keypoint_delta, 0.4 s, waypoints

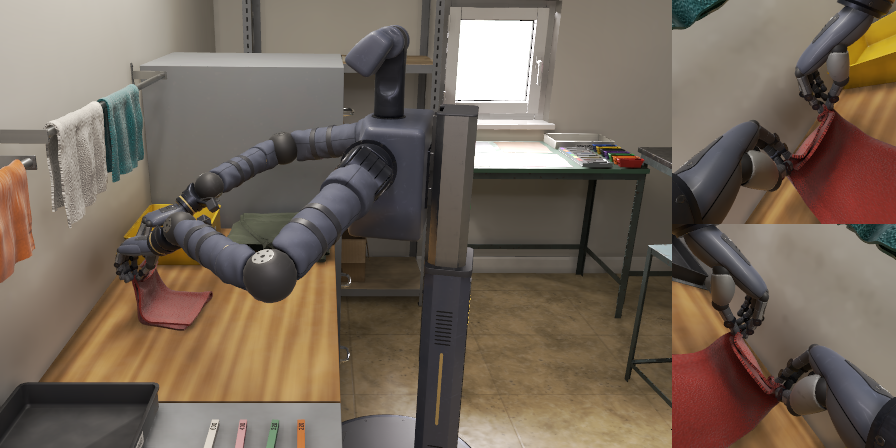R -454 618 1524, -29 94 -16, -83 -33 -46, 0, tips 14 42 123, 22 56 126, 4 58 126, -13 49 122, -28 51 109. L -451 619 1393, -28 95 17, 81 32 -49, 0, tips 16 -45 122, 20 -61 126, 4 -56 125, -13 -51 122, -27 -53 109. Base. Camera 731, 0 33 94, 100 -1 0

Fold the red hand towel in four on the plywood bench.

R467540501492498497499500501t505523489i498483493m500490495r500500500l500500500 L469541497493498503493497503t502480490i499519493m501507497r500500500l500500500 B500500500
